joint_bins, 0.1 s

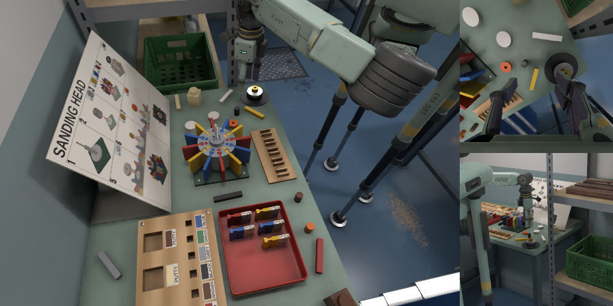R joints -31 110 75 122 66 92 -35, 541 -216 913, 1 1 -100, -85 -52 -1, 70. Torso joints 586. Base. Camera 939 286 1392, -34 -51 -79, -83 56 0

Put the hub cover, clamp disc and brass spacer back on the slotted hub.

134 124 128 135 132 126 92 149 128 128 128 128
